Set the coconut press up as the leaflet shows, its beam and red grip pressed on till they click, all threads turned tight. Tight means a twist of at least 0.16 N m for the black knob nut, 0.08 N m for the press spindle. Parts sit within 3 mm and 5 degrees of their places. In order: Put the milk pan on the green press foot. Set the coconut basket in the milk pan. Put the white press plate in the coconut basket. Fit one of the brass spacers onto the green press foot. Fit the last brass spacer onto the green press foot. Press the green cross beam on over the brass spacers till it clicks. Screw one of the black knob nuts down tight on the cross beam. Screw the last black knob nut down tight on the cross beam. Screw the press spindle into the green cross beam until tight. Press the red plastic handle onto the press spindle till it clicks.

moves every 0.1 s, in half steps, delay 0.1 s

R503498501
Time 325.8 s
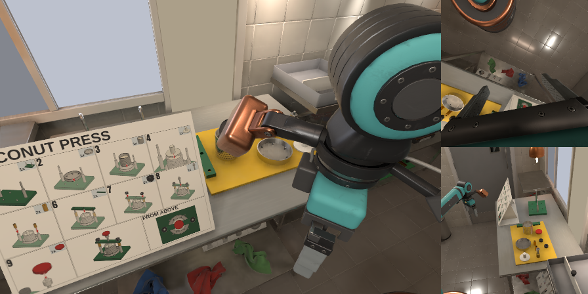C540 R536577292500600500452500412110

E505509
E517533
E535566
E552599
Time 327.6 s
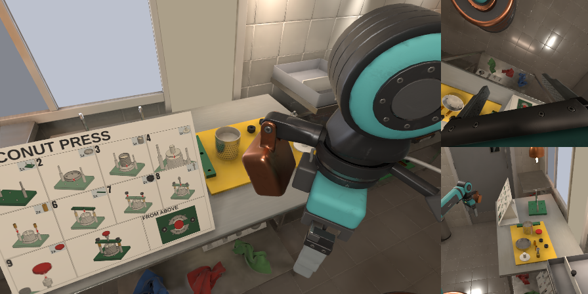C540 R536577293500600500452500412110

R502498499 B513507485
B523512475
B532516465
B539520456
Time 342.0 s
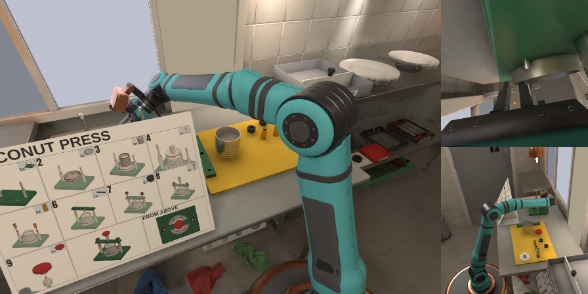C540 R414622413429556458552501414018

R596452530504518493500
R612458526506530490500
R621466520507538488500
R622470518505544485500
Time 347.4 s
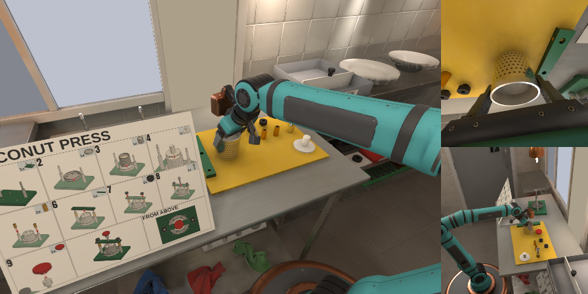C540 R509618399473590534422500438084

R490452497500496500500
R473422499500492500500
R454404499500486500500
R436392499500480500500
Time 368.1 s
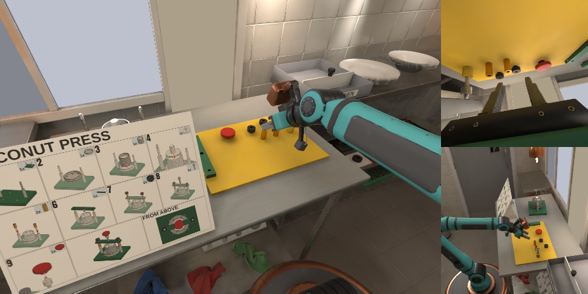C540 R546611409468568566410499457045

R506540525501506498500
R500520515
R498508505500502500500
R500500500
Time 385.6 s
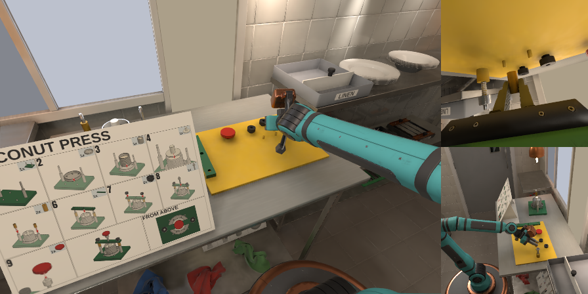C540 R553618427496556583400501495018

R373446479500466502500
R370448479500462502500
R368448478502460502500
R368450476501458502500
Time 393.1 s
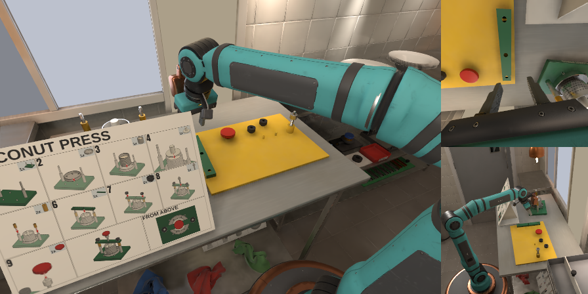C540 R483604396486596522416500446052

R530562485465532481500
R522564489469528486500
R515554492478518490500
R507540494487510495500
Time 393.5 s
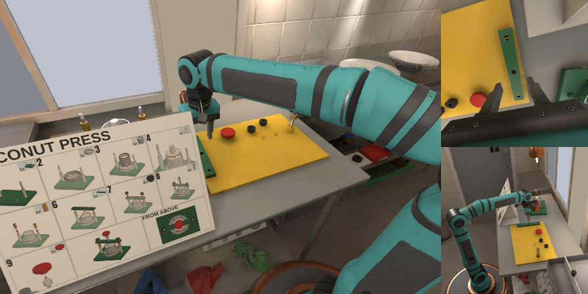C540 R488616394498600504407500463052

R504522495
hold
hold
hold
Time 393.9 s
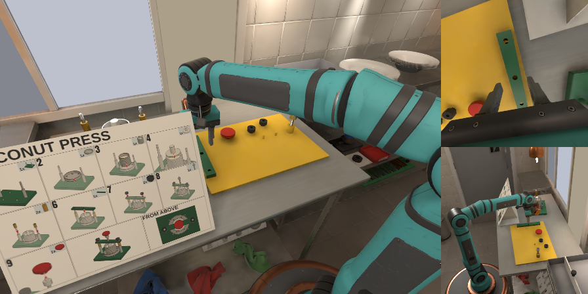C540 R489620393500600500406500466052

R500516500
R500532500502500501500
R500542500
R501540498
R501532498
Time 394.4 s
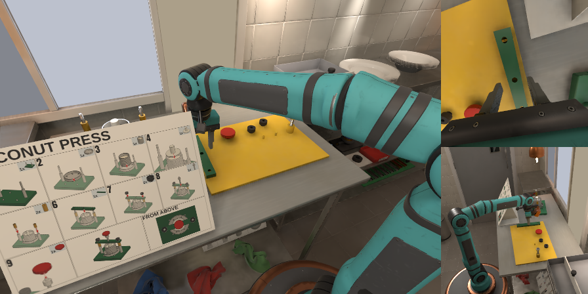C540 R488625394500600500406500466052

R503524499
R503512499
hold
hold
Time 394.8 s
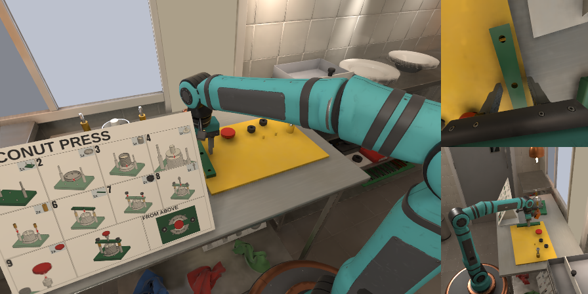C540 R488630394500600500406500466052

R503498499500500500470
hold
hold
hold
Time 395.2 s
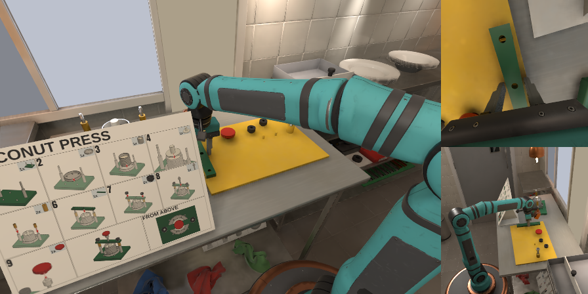C540 R488631394500600500406500466032

hold
hold
R498476499500498500500
R494452498500494500500
R485422499500484500500
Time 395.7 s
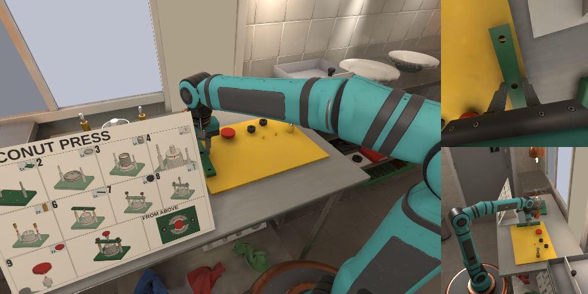C540 R488629394500600500406500465032

R476400502500472500500
R466386503500460500500
R461378504500452500500
R455376503500444500500
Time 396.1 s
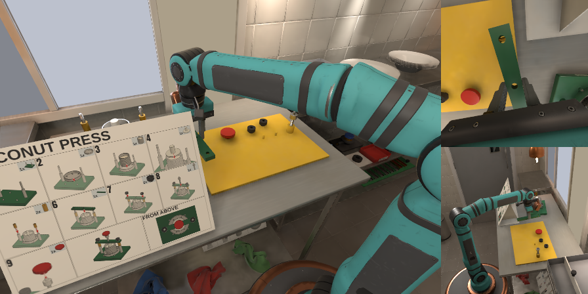C540 R483611394500600500415500448032

R450378503500440500500
R437386505499436502500
R425396508499436501500
R408418508498434501500
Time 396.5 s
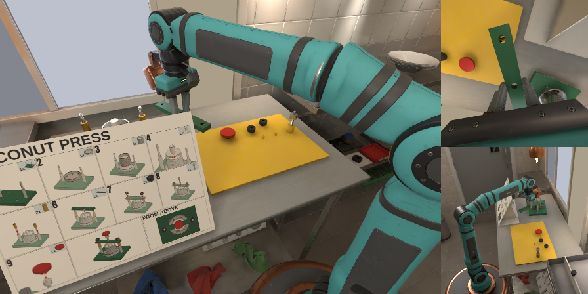C540 R473590395500600500441500420032

R393438509500434500500
R381464510500434500500
R375482510500436500500
R375494511500440500500
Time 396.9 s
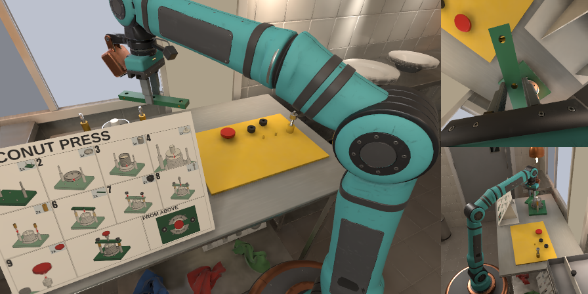C540 R453580397501600500479500402032

R378496510500444502500
R384498510500452502500
R398502508500460502500
R421516506498470500500
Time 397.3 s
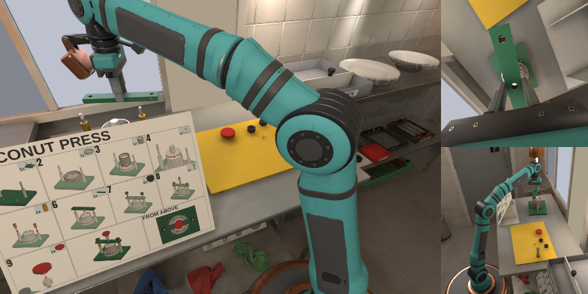C540 R430580399500600500513500401032

R447530504500480500500
R475532503500490500500
R492528500
R502516499
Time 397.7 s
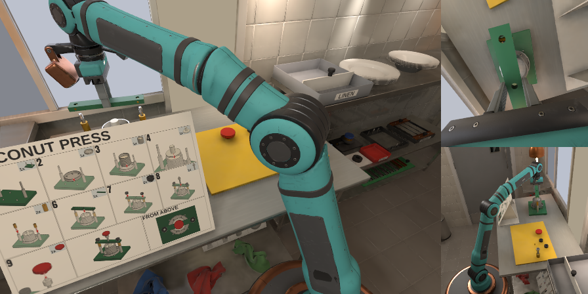C540 R420586400501600500525500403032

R502508499
hold
hold
hold
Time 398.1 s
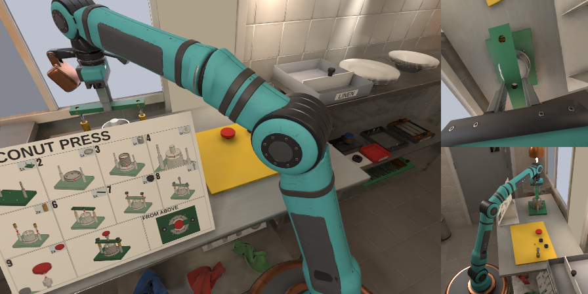C540 R420588400501600500525500403032

R504498499500498502500
R504500499
R504504499
R502508499
R502510499
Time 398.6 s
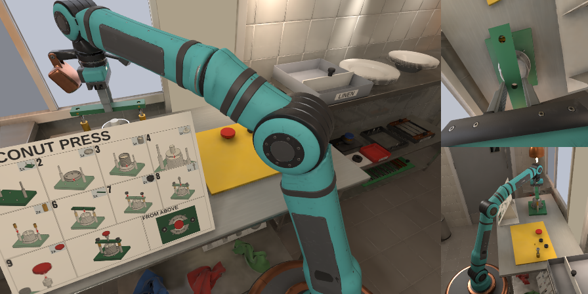C540 R421590400500600500526500403032

R502508499
R502504499
hold
hold
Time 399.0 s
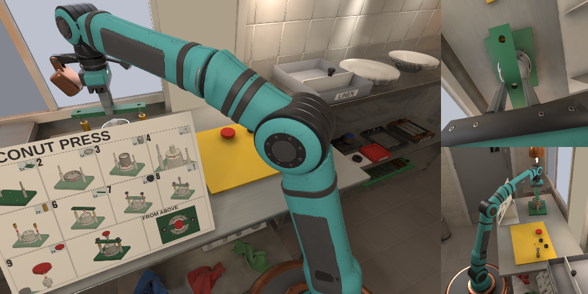C540 R420592400500600500526500403032

hold
R502504499
R502514499
R502524499
R502526499
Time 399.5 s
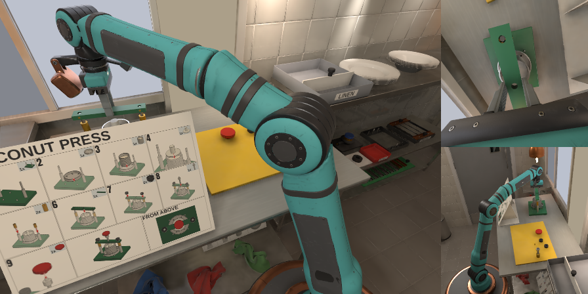C540 R420593400500600500526500403032

R502526499
R502524499
R502524499
R502528499
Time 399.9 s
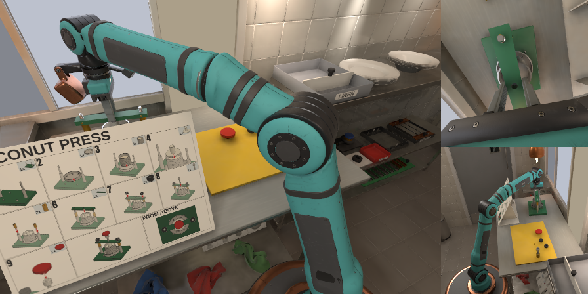C540 R421598400500600500526500403032

R502530499
R501528498
R501520498
R501510498
R501500498
R502492499
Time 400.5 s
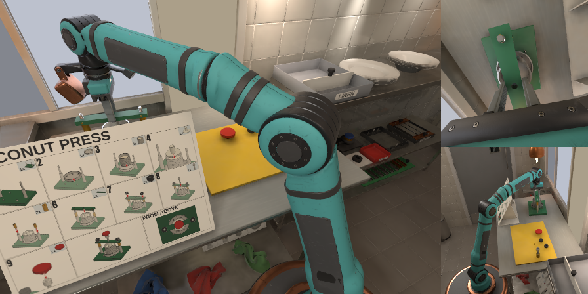C540 R421598400499600500526501403032

R502490499
hold
hold
R504494499500500500500
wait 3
R502492499500500500516
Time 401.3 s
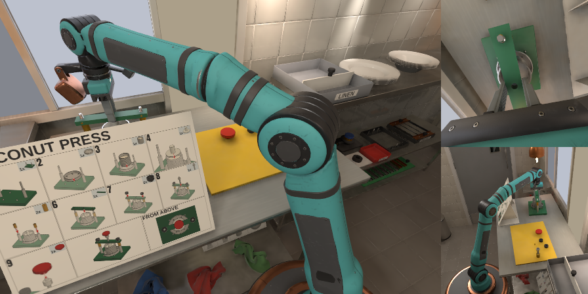C540 R421598400500600500526500403032

R501490498
R501470498
R504454499
R528444505500504500500
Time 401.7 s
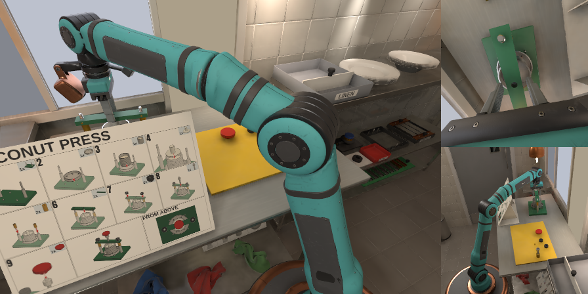C540 R420596400500600500525500403048

R555450512500510500506
R590472521500522500500
R613496527500530500500
R625512529500536500500
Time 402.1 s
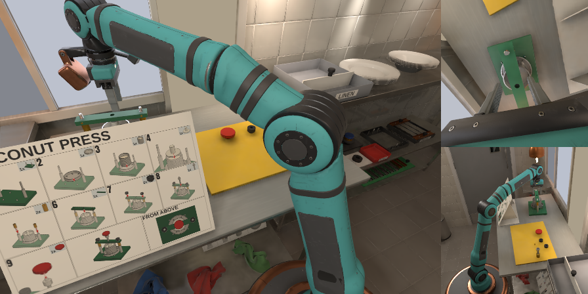C540 R428588402500600500520500402054

R629518531500540500500
R628522531500544500500
R629524531500548500500
R628524531500550500500
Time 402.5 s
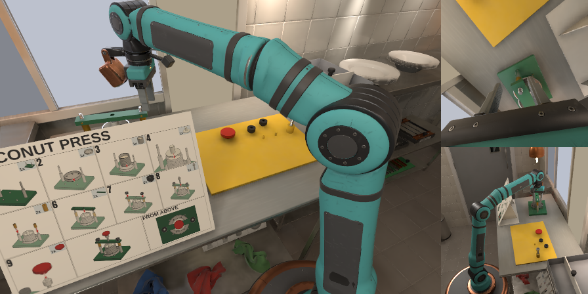C540 R451591408499600500495500400054

R627524530502552498500
R627524530502552498500
R626524531501552498500
R628522531500552500500
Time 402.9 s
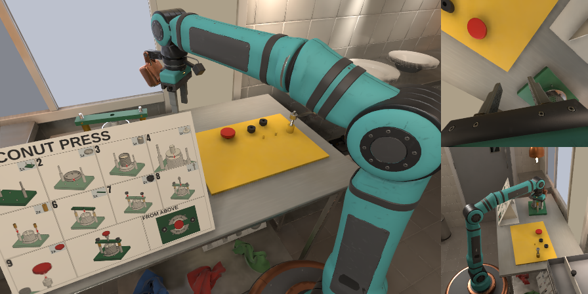C540 R474596414500600500463500407054

R628524532500552500500
R628524530500552500500
R627526532502550499500
R627528531502548499500
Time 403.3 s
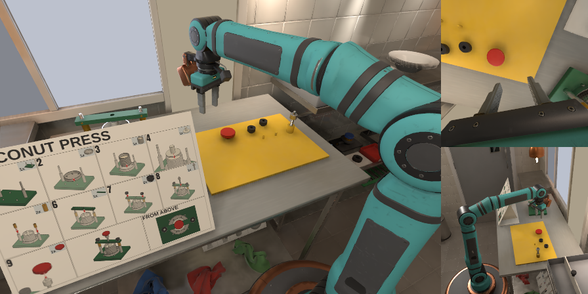C540 R497601420499600500435499424054

R625532530501544499500
R617536529501540498500
R607538526501534498500
R590540522501528498500
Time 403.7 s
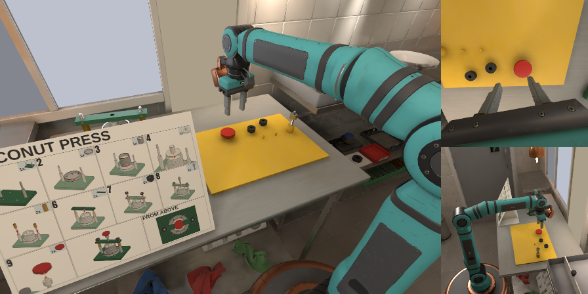C540 R519607425499600500416499446054

R571540517500520500500
R546538510500512500500
R524532505501506498500
R510520502
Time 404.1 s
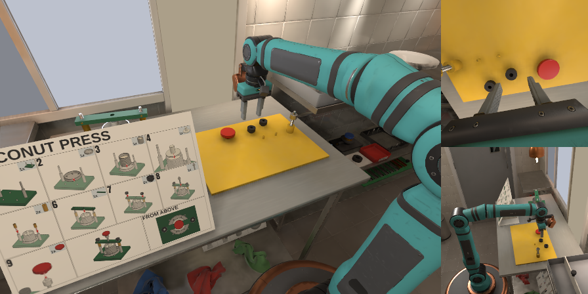C540 R533615429499600500409499459054

hold
R501500498
hold
hold
hold
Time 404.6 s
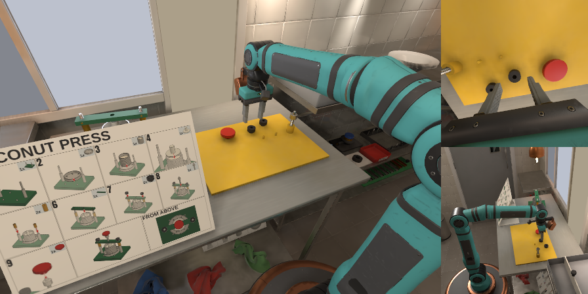C540 R534618429500600500408500460054

hold
R499498497
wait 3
R501518498
R501536498
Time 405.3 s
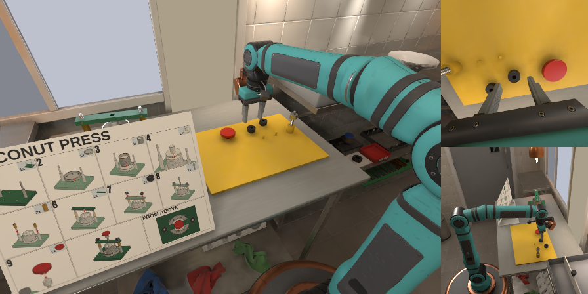C540 R534618429500600500408500460054

R501546498
R501542498
R502534496
R501524498
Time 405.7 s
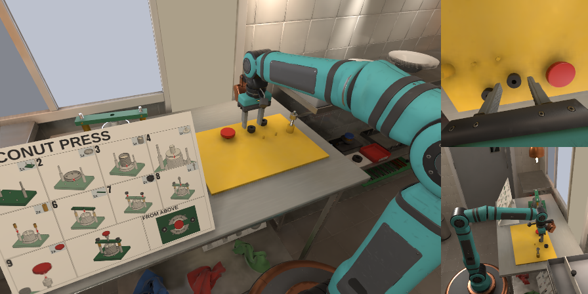C540 R534625429500600500408500460054

R501514498
hold
hold
R501498498500500500468
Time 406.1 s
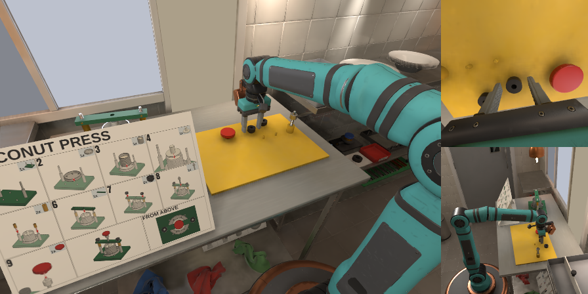C540 R534629429500600500408500460054

hold
hold
hold
hold
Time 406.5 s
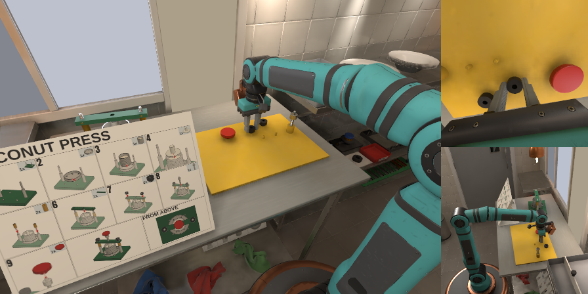C540 R534629429500600500408500460031

hold
R497476497
R487456490500494500500
R461444474500478500500
R435448455499462502500
R410450442499444502500
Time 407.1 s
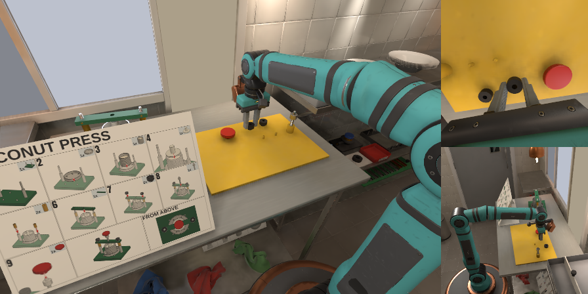C540 R532623427500600500410500456031

R399454434499434502500
R394454432500424500500
R391458430499420501500
R391458431500414503500
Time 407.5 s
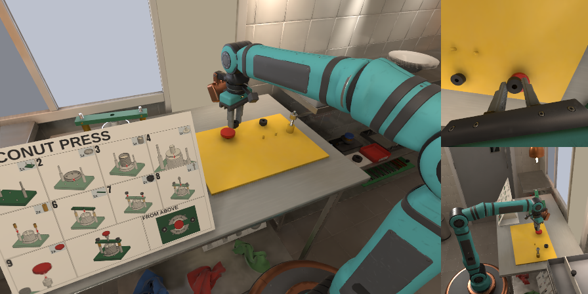C540 R514615417500600500434500425031

R389460432499410503500
R389460437498404501500
R387458442498402501500
R382458448498400500500
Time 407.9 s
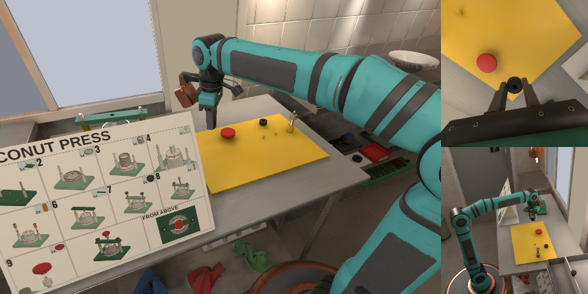C540 R494608405500600501484501401031

R380458454500398502500
R379460461500396502500
R378458467499396502500
R376458474499398502500
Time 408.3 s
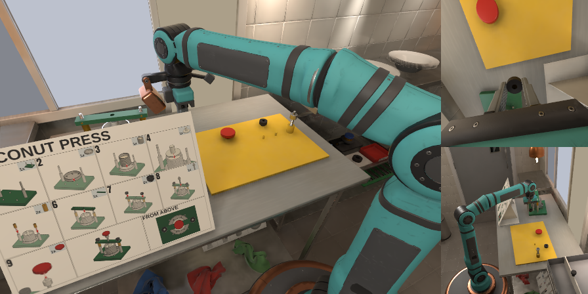C540 R473600396500600501546501411031

R373458482500400500500
R373460489500402500500
R375460495500404500500
R376460500498406501500
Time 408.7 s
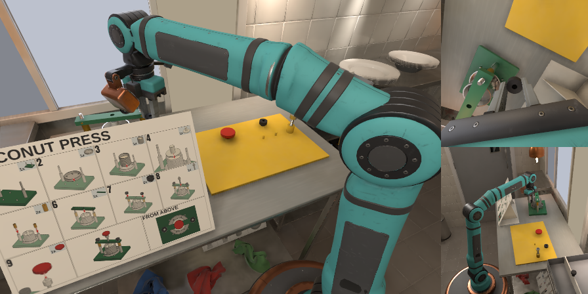C540 R449593393500600500590500456031

R376460505498410501500
R374462507500416500500
R374464509500422502500
R380470507502432502500
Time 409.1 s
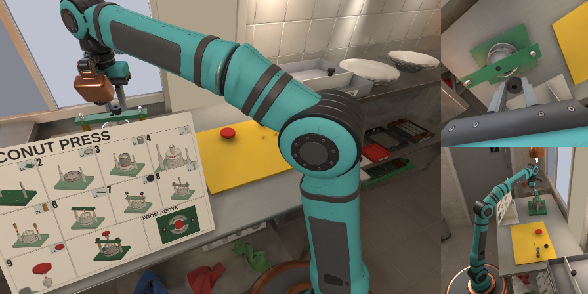C540 R426586393500600500599500512031

R391476508500442502500
R411488505500456500500
R429502504500470500500
R461516504502484501500
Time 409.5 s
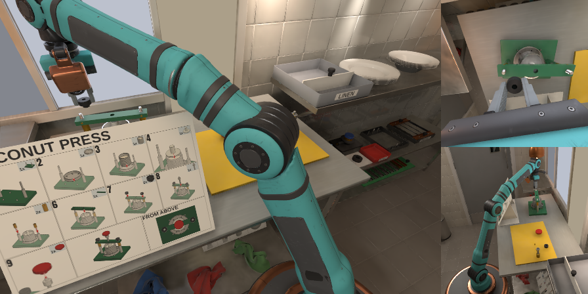C540 R405582394500600499587500549031

R486522500
R500516500
R503510499
hold
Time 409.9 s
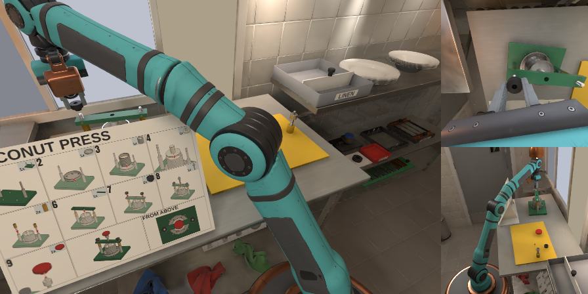C540 R400585395500600500583500555031

hold
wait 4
R506496499
hold
hold
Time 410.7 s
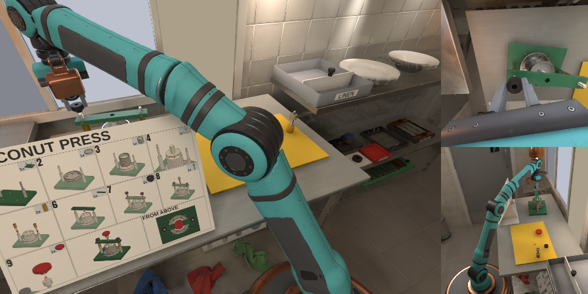C540 R400586395500600500583500555031

R503496499
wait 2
R501498498
R502500497498500499500
R502506497
R503510499
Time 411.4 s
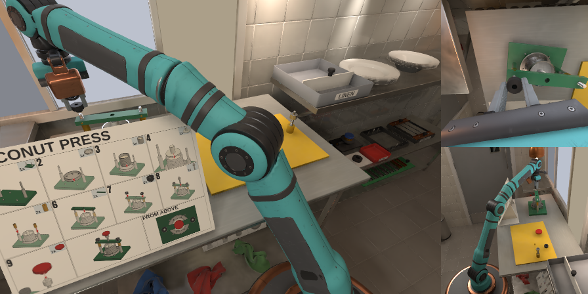C540 R400586395500600500583500555031

R503516499
R503518499
R504516498
R503510499502502501500
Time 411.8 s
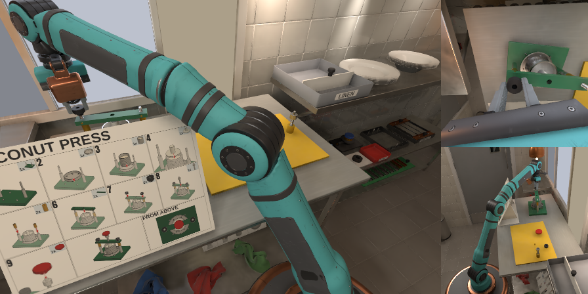C540 R400589395500600499583500555031

R504502498502512501500
R503498499500528500500
R504498500500564500500
R504498500500598500500
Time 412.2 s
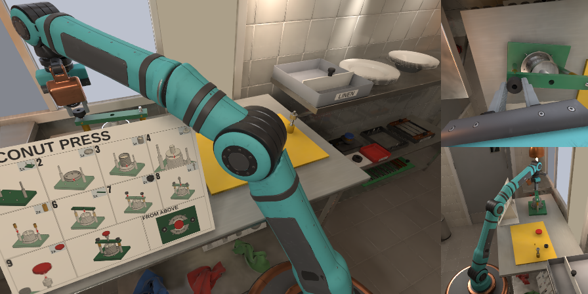C540 R400591395500600500587500549031

R504498500500620500500
R504498499500628500500
R504498500500630500500
R504498499500630498500
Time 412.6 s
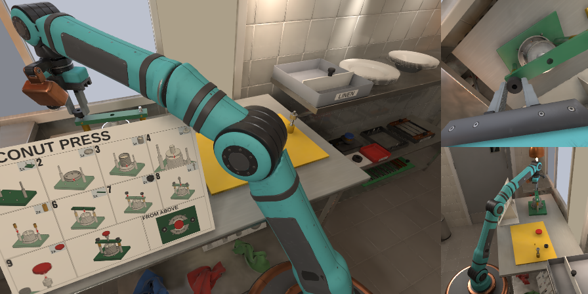C540 R400591395500600500599500484031

R504498499499630498500
R504498500499630498500
R504498499500630500500
R506498499500630500500
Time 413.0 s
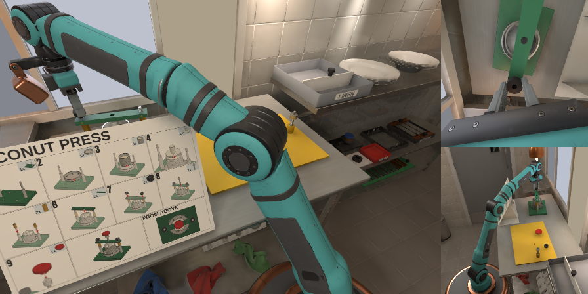C540 R400591395500600500556500417031

R504498500500630500500
R504498499498630500500
R504498498498630498500
R504498499500630498500
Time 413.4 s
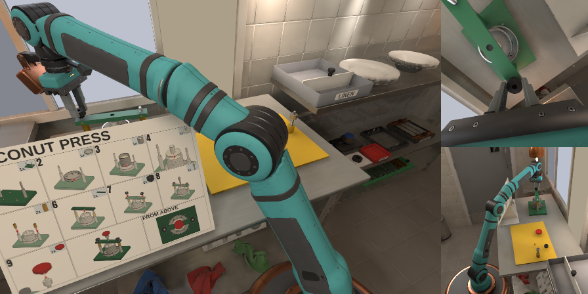C540 R400591395500600500478500402031

R504498498500630500500
R504498499500630500500
R504498498500630500500
R504498500500630500500
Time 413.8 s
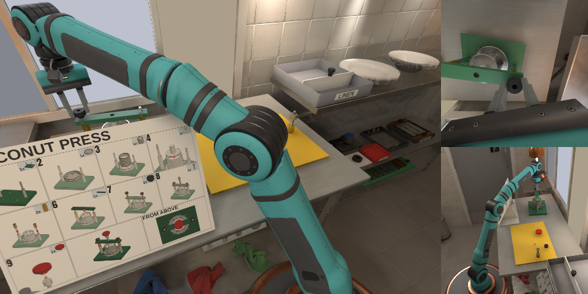C540 R400591395500600500414500449031

R504498499500630500500
R504498499500630498500
R504498500500630498500
R504498499499630498500
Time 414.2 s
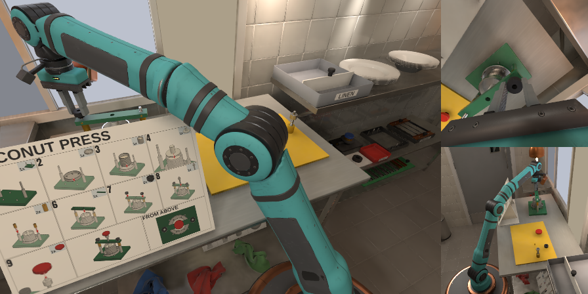C540 R400591395500600500404500527031

R504498500499630498500
R504498499499630498500
R504498501498630499500
R504498500498630499500
